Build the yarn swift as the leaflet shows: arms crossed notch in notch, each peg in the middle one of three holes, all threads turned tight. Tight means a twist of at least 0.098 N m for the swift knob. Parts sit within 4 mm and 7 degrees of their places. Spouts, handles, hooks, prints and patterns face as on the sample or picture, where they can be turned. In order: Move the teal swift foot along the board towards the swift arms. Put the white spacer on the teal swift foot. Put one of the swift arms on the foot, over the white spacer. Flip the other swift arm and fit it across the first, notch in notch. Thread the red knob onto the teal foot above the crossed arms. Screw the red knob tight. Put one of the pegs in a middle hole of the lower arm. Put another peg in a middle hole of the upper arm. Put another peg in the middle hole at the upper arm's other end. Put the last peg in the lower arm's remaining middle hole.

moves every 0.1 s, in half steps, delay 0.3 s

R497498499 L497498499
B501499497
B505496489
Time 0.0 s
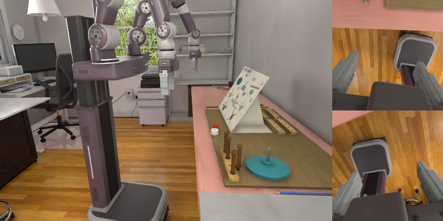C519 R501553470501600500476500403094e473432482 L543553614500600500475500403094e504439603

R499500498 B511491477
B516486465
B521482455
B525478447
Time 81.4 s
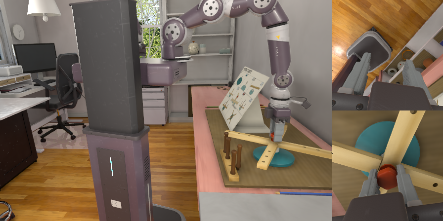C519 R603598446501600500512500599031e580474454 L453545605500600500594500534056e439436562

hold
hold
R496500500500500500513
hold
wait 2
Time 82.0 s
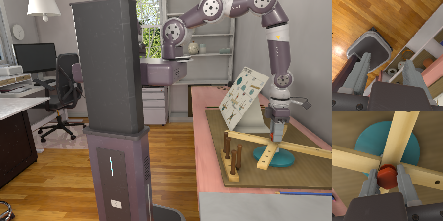C519 R603598446501600500515500599031e580474454 L453545605500600500594500534056e438436562

R499498498500494500500
R499498498500468500500
R499498498500440500500
R498498501500418500500
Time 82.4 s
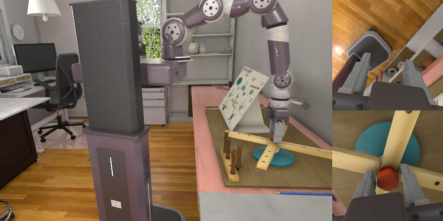C519 R602598446501600500515500599044e581474454 L453545605500600500594500534056e438436562

R498498501500404500500
R497498499500398500500
R497498499500398500500
R497498499500396500500
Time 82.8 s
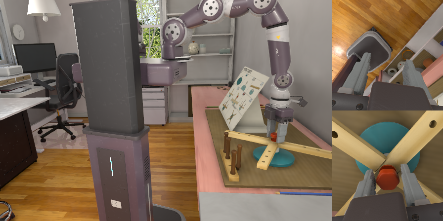C519 R603598446501600500466500594044e581475455 L453545605500600500594500534056e438436562

R497498499500396500500
R497498499500398500500
R499498498500398500500
R500498500500398500500
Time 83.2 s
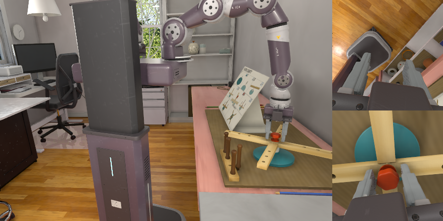C519 R602598446501600500409501542044e580475455 L453545605500600500594500534056e438436562

R498498501501398502500
R497498499501398502500
R497498499500396500500
R497496499500396500500
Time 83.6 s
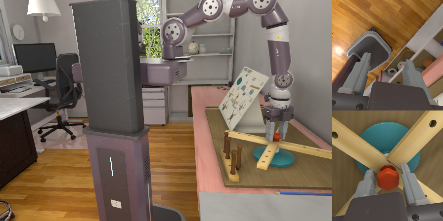C519 R603598446500600500406500467044e580475455 L453545605500600500594500534056e438436562

R497496499500396500500e508498497 Le499500498
R499498498500396500500
R499500498500398500500
R500498500500398500500
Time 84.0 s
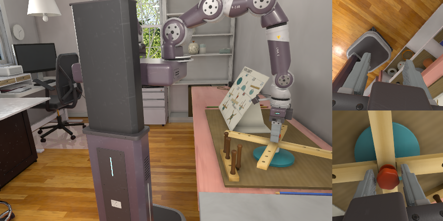C519 R602598446500600499448499415044e580475455 L453545605500600500594500534056e438436562

R498496501500398500500
R497498499500398500500
R499498498500396500500
R499498498500398500500
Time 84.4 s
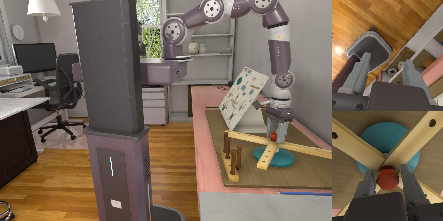C519 R603598446500600499533499406044e581474455 L453545605500600500594500534056e438436562

R497498499500396500500
R497498499500396500500
R500498500500400500500
R500498500500410500500
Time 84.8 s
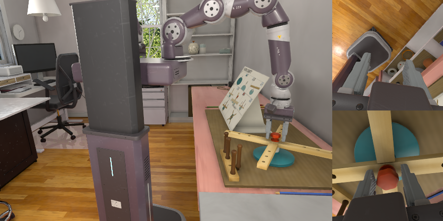C519 R603598446500600499590499456044e581474455 L453545605500600500594500534056e438436562

R497498499500426500500
R497498499502458499500
hold
hold
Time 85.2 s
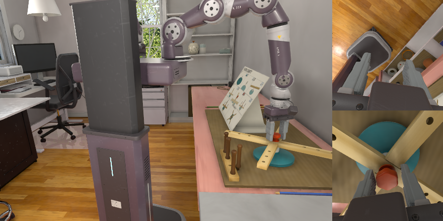C519 R603598446501600499597500526044e581474455 L453545605500600500594500534056e438436562

hold
R497498499500500500483
hold
hold
hold
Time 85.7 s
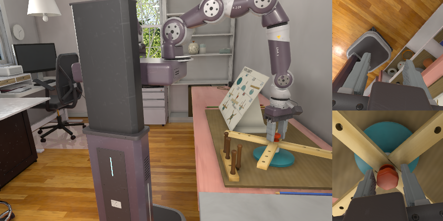C519 R603598446501600500593499537044e581474454 L453545605500600500594500534056e438436562

R500498500499516498494
R500498500499546498500
R500498500500572500500
R500498500500592500500
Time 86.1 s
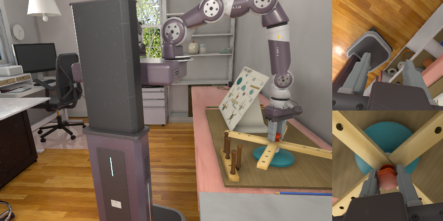C519 R603598446501600500593499536031e581474454 L453545605500600500594500534056e438436562

R500498500500600500500
R500498500500604500500
R500498500500604500500
R500498500500604500500
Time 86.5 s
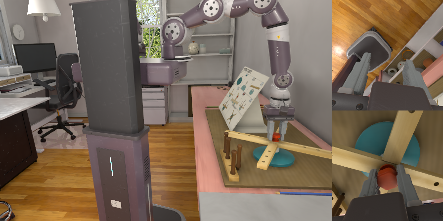C519 R603598446501600499598499479031e581474454 L453545605500600500594500534056e438436562

R500498500500604500500
R500498500500604500500
R500498500500602500500
R500498500500604500500
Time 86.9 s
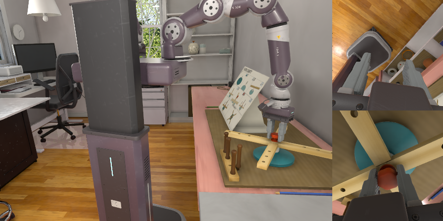C519 R602598446501600499554499416031e581474455 L453545605500600500594500534056e439436562

R500498500500604500500
R500498500500604500500
R500498500502604499500
R502498499502604499500
